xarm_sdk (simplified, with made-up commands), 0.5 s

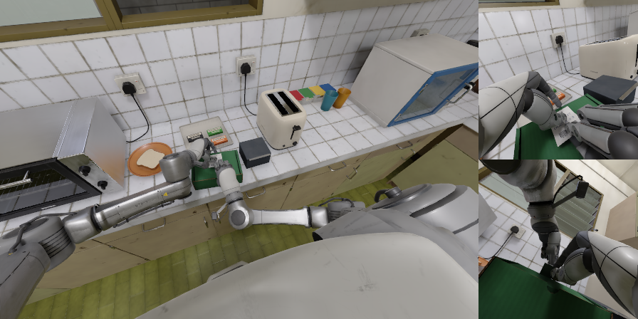R 541 -105 103, 91 3 -41, 41 -9 91, 0, tips 17 43 134, 18 56 135, 7 47 74, -11 45 65. L 598 -117 103, 10 -48 -87, -89 36 -30, 7, tips 16 -34 134, 17 -67 135, 7 -47 80, -11 -43 71. Base. Head -23 53. Camera 122 -29 693, 55 -24 -80, -39 -92 0
right.set_servo_cartesian([540.5, -105.3, 102.9, 114.6, -5.5, 89.3])
right.set_gripper_position(0)
right.move_thumb(17.2, 42.5, 134.0)
right.move_index(18.1, 55.9, 135.4)
right.move_middle(6.7, 47.2, 74.0)
right.move_ring(-10.9, 44.6, 65.1)
left.set_servo_cartesian([597.7, -116.6, 102.8, -161.2, -23.2, -119.5])
left.set_gripper_position(53)
left.move_thumb(15.9, -34.3, 134.3)
left.move_index(16.7, -66.9, 135.2)
left.move_middle(6.9, -47.2, 79.9)
left.move_ring(-10.7, -43.3, 71.1)
base.move(0.0, 0.0, 0.0)
head.move(-23.0, 52.8)

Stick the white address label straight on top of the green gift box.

right.set_servo_cartesian([541.2, -105.6, 102.6, 114.6, -5.5, 89.3])
right.move_thumb(17.0, 46.3, 133.1)
right.move_index(18.7, 51.9, 134.1)
right.move_middle(6.7, 47.2, 74.6)
right.move_ring(-10.9, 44.6, 65.6)
left.set_servo_cartesian([597.7, -116.5, 89.4, -161.3, -23.2, -119.5])
left.set_gripper_position(59)
left.move_thumb(15.6, -33.1, 134.3)
left.move_index(16.5, -65.9, 135.4)
left.move_middle(6.9, -47.2, 80.1)
left.move_ring(-10.7, -43.5, 70.7)
base.move(-0.3, -0.1, 0.0)
head.move(-22.9, 52.8)
